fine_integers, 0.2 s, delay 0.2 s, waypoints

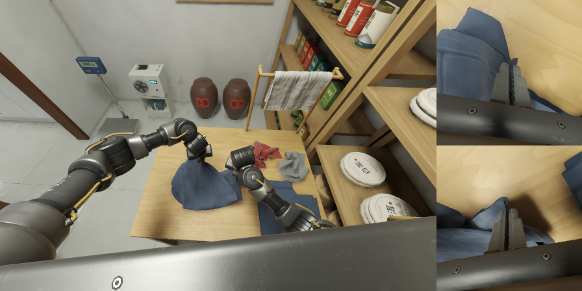R 462 -130 922, 22 -2 -98, -46 -88 -8, 2. L 555 31 926, 28 -6 -96, 5 -100 7, 4. Base. Head -6 54. Camera 123 -8 1627, 58 -6 -81, -10 -100 0
46170,-13044,92202,-29997,7488,-3385,237,55473,3144,92585,30440,994,4336,377,0,0,0,-984,9486

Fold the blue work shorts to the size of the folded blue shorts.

46917,-13179,95811,-29030,8969,-4463,54,55546,4855,95483,29834,2592,4879,0,10,0,0,-984,9434
